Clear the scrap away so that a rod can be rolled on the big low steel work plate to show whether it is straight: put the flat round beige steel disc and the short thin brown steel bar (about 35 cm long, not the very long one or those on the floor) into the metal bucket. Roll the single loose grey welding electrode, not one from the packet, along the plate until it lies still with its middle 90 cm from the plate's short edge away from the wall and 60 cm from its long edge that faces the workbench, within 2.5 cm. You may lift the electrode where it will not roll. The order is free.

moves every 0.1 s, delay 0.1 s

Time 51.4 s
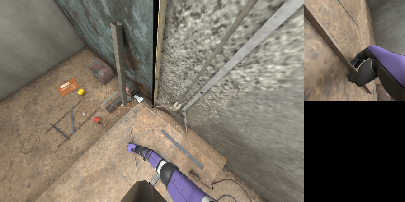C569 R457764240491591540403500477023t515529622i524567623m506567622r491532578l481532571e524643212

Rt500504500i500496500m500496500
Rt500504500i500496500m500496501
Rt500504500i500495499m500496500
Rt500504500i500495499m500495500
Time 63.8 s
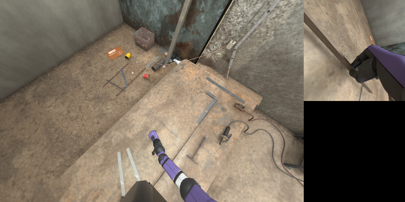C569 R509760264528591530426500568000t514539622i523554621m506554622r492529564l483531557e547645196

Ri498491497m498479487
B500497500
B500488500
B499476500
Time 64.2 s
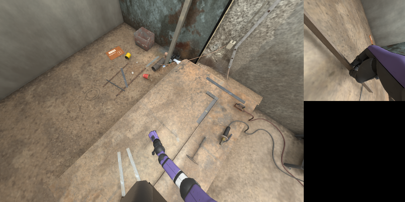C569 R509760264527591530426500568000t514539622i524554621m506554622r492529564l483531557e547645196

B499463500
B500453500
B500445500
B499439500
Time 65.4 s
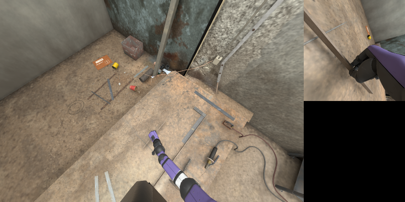C569 R509760265528591530426500568000t515539622i524554621m506554622r492529564l483531557e545645194

hold
hold
hold
hold
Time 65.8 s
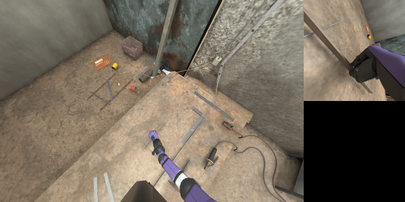C569 R509760264527591530426500568000t515539622i524554621m507554622r492529564l483531557e547645196

hold
hold
hold
R500504500
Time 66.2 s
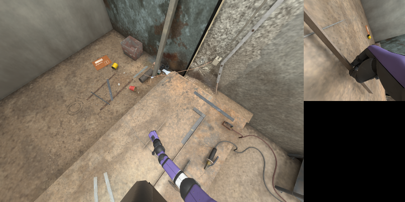C569 R509760264528591530426500568000t515539622i524554621m507554622r492529564l483531557e547645196

R500508500
R499508501
R499506500
hold
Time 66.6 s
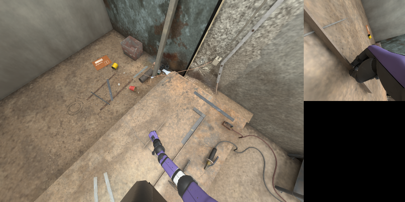C569 R509763264527591530426500568000t515539622i524554621m507554622r492529564l483531557e544645198

hold
hold
B500503500
B500511500
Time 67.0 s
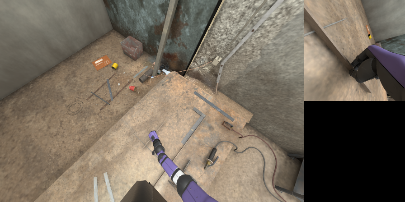C569 R509763264527591530426500568000t515539622i524554621m507554622r492529564l483531557e543645199

B500521500
B500532500
B501543500
B501552500
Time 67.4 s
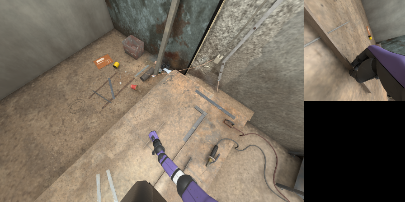C569 R509763264527591530426500568000t515539622i524554621m507554622r492529564l483531557e545645200

Rt505535479i497490496m498478486 B500558500
B501562500
B501565500
B500567501
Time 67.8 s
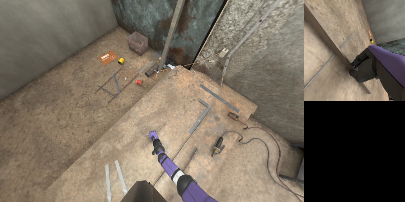C569 R509763264528591530426500568000t515539622i523555621m506554622r492529564l483531557e546645201

B501566501
B501563500
Rt504534480i498488495m499479486 B501558500
B501552500
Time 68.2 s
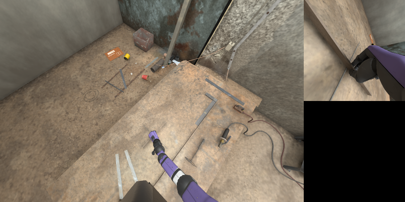C569 R509763264527591530426500568000t515540622i523555621m506554622r492529564l483531557e546645201

B500543500
B500534500
B501524500
B500512500
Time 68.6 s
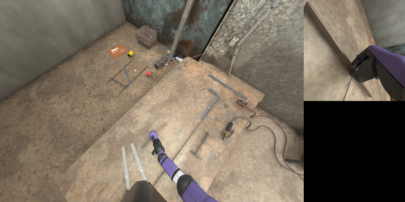C569 R509763264527591530426500568000t515540622i523555621m505554622r492529564l483531557e545645200

hold
hold
hold
hold
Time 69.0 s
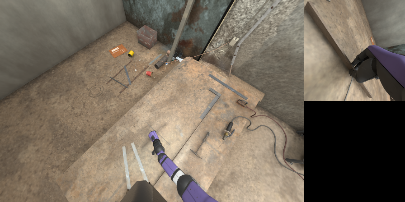C569 R509763264528591530426500568000t515540622i523556621m505554622r492529564l483531557e543645199

hold
hold
hold
R500499500
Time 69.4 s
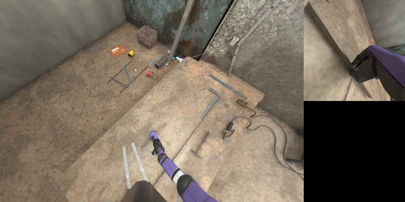C569 R509763264527591530426500568000t515540622i523556621m505554622r492529564l483531557e543645199

hold
hold
hold
hold
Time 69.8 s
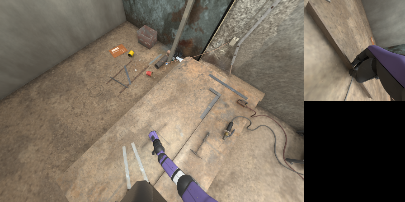C569 R509763264528591530426500568000t515540622i523556621m505554622r492529564l483531557e544645199

R500489500
R501478500
R508469499500502500500
R513463498500503499500
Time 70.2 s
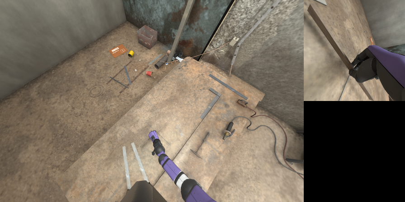C569 R509757264528591530427500568000t515540622i523556621m505553622r492529564l483531557e548644195

R516459497499504499500t502533480i498486495m499480487
R518458496499504499500
R518457495500504500500
R516458494500503500500
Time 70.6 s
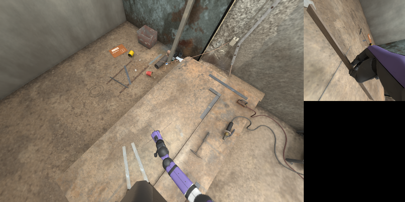C569 R517739262531591527431502572000t515540622i524556621m506553622r492529564l483531557e559640181

R513464494499503500500
R510472496
R505484499
R501494500
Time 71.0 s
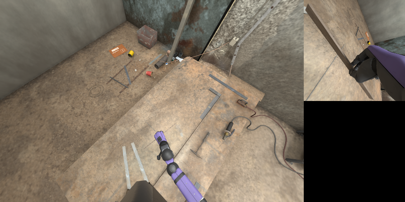C569 R522725260531592525433503574000t515540622i524556621m506553622r492529564l483531557e565635170

hold
hold
hold
hold
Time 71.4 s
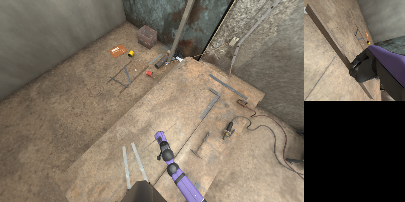C569 R522725259531592525433503574000t515540622i524556621m506553622r492529564l483531557e566635169

R500500501
hold
hold
hold
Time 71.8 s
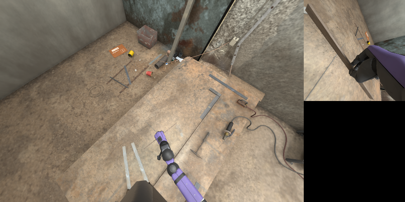C569 R522725260531592525433503574000t515540622i524556621m506553622r492529564l483531557e565635169

hold
B500501504
B501504510
B501508517
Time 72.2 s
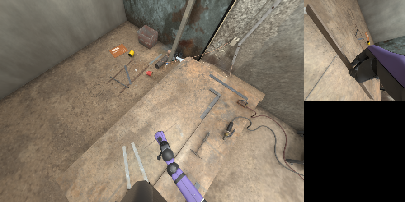C569 R522725260531592525433503574000t515540622i524556621m506553622r492529564l483531557e565635169

B500513525
B500516532
B501520538
B502523545
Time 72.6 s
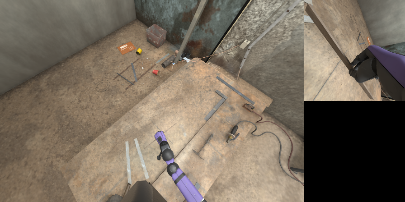C569 R522725260532592525433503574000t515540622i524556621m506553622r492529564l483531557e565635170

B503527551
B505531556
Rt501533481m499480488 B507534562
B509537567
